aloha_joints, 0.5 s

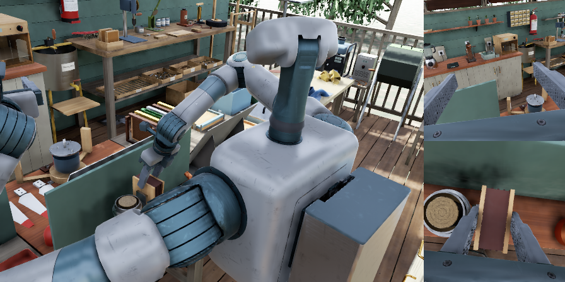R joints 99 24 -113 123 -119 72 98, 564 -59 211, 39 4 -92, 13 -99 1, 52. L joints 45 53 6 144 -129 84 38, 569 345 621, 98 -20 -7, -20 -98 3, 128. Torso joints 804. Base. Camera -254 543 918, 59 -65 -47, -71 -70 8
[0.786, 0.920, 0.097, 2.506, -2.257, 1.465, 0.661, 1.00, 1.721, 0.422, -1.968, 2.146, -2.069, 1.259, 1.718, 0.40, 0.804, 0.000, 0.000, 0.000]

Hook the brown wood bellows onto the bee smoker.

[0.785, 0.920, 0.098, 2.506, -2.257, 1.465, 0.661, 1.00, 1.702, 0.417, -1.973, 2.141, -2.091, 1.258, 1.726, 0.33, 0.804, 0.000, 0.000, -0.001]
